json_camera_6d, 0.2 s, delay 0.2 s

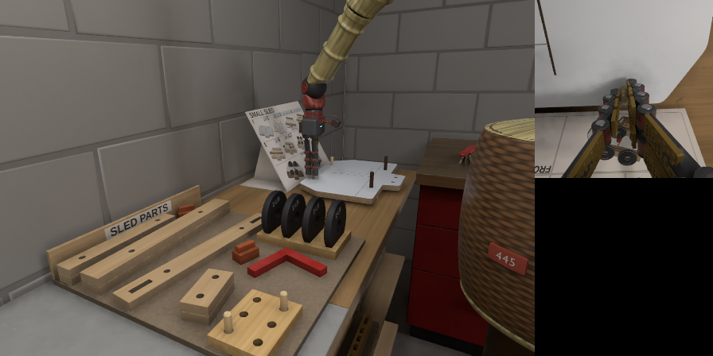R 159 -31 1201, 3 96 29, -48 27 -83, 9. Base. Camera 390, -3 -96 -29
{"arm": {"position": [0.159, -0.031, 1.201], "rotation": [0.875, 0.118, -0.469, -0.482, 0.272, -0.833], "gripper": 0.009}, "base": [0.000, 0.000, 0.000]}

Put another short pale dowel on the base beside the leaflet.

{"arm": {"position": [0.159, -0.029, 1.203], "rotation": [0.875, 0.116, -0.469, -0.482, 0.272, -0.833], "gripper": 0.025}, "base": [0.000, 0.000, 0.000]}
